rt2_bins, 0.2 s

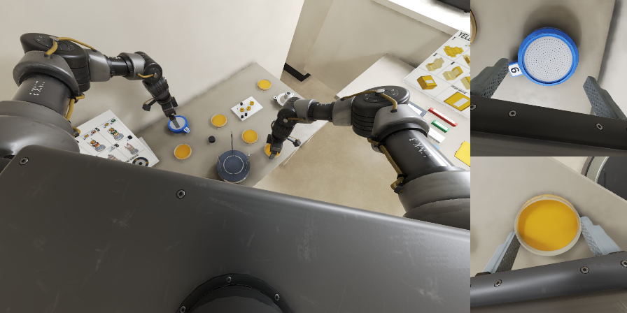R 498 -108 17, 0 0 -100, -100 0 0, 87. L 552 428 79, 0 0 -100, 81 58 0, 110. Base. Camera 108 12 753, 39 8 -92, 20 -98 0

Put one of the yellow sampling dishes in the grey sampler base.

0 128 128 136 128 128 128 63 128 128 128 128 128 128 0 128 128 128
